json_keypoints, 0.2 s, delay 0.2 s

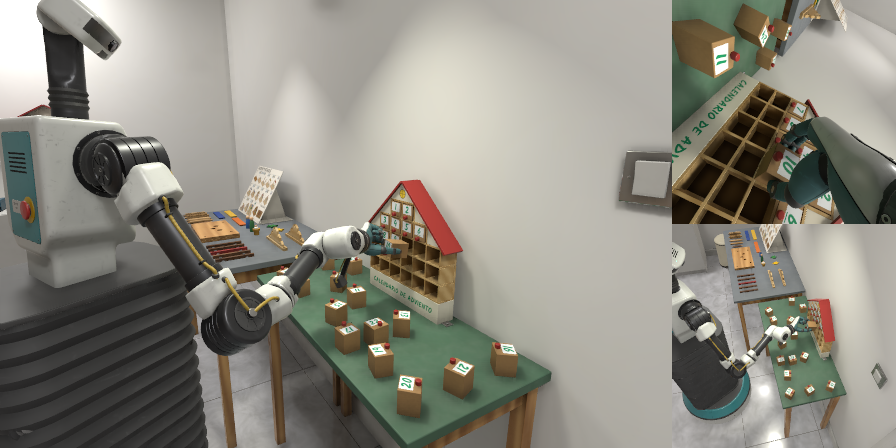R 585 -428 186, 78 -56 -27, 58 81 -1, 40, tips 15 19 124, 24 74 125, 6 74 125, -10 43 56, -22 41 51. Base. Camera -318 -856 506, 80 54 -24, 56 -83 -2
{"arm": {"points": [491.2, -360.4, 218.4, 567.3, -452.6, 186.5, 602.5, -403.7, 185.9], "thumb": [15.3, 18.7, 124.5], "index": [23.6, 73.8, 125.2], "middle": [6.4, 74.0, 125.1], "ring": [-10.1, 43.1, 55.9], "little": [-21.9, 41.4, 51.2]}, "base": [0.0, 0.0, 0.000]}

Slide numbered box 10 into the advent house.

{"arm": {"points": [494.1, -359.1, 218.5, 574.8, -445.7, 188.4, 601.2, -409.0, 187.6], "thumb": [16.4, 36.1, 121.2], "index": [22.5, 64.7, 123.8], "middle": [6.1, 65.8, 123.1], "ring": [-10.4, 42.6, 56.1], "little": [-21.2, 40.6, 51.9]}, "base": [-0.1, -0.2, 0.000]}
